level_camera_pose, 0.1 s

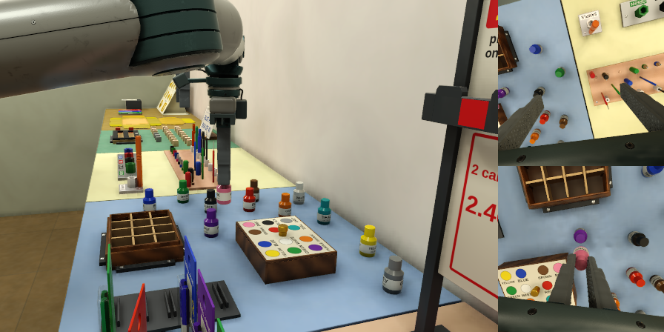R -45 224 769, 1 100 1, -1 -1 100, 19. L -173 94 1036, 0 100 0, -24 0 97, 128. Base. Camera 353, 1 25 97, 100 -3 0
R489556442501600501499499600019 L457524509500600500476500597128 B500500500

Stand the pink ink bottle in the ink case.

R477556430500600500496500600000
